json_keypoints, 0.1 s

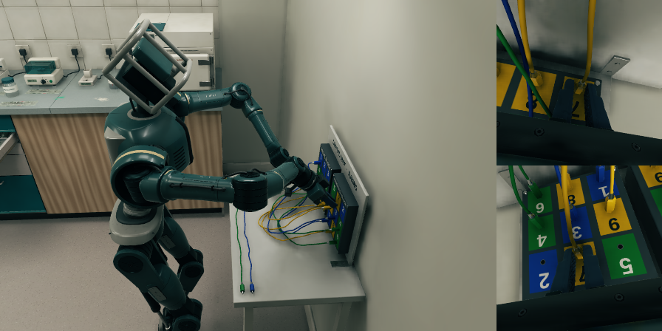R 634 -109 186, 71 0 -71, 0 100 0, 12. L 634 146 62, 70 1 -71, -1 100 0, 16. Base. Camera 272 -1084 1016, 6 82 -56, 100 -7 1
{"right": {"points": [549.6, -109.3, 271.1, 634.4, -125.3, 186.2, 634.3, -93.1, 186.2]}, "left": {"points": [549.2, 145.4, 146.7, 633.6, 164.2, 61.6, 633.8, 128.5, 61.4]}, "base": [0.0, 0.0, 0.000]}

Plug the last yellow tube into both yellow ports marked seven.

{"right": {"points": [547.2, -110.0, 271.4, 631.9, -133.7, 186.4, 631.9, -86.5, 186.2]}, "left": {"points": [546.5, 145.5, 147.8, 630.5, 170.1, 62.3, 630.8, 122.9, 62.1]}, "base": [-0.2, 0.0, 0.000]}
